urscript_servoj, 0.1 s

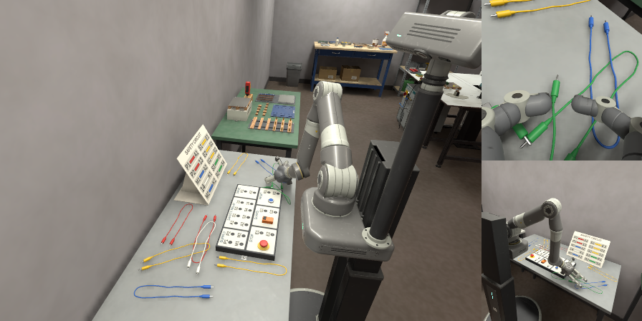R joints 86 52 10 130 -4 -60 85, 284 -519 910, 48 -63 -61, -71 -69 15, 22, tips 0 -24 158, 30 125 157, 0 21 160, -30 125 157. Torso joints 875. Base. Camera 303 886 1844, 10 -85 -51, -99 -13 2
servoj([1.4963, 0.9078, 0.1763, 2.2738, -0.0774, -1.0448, 1.4866])
rq_move(218)
set_thumb([0.000, -0.024, 0.158])
set_index([0.030, 0.125, 0.157])
set_middle([0.000, 0.021, 0.160])
set_ring([-0.030, 0.125, 0.157])
set_torso([0.875])
set_base([0.000, 0.000, 0.0000])

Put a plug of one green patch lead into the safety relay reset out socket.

servoj([1.4957, 0.9155, 0.1753, 2.2660, -0.0827, -1.0428, 1.4859])
set_index([0.030, 0.125, 0.156])
set_middle([0.000, 0.022, 0.160])
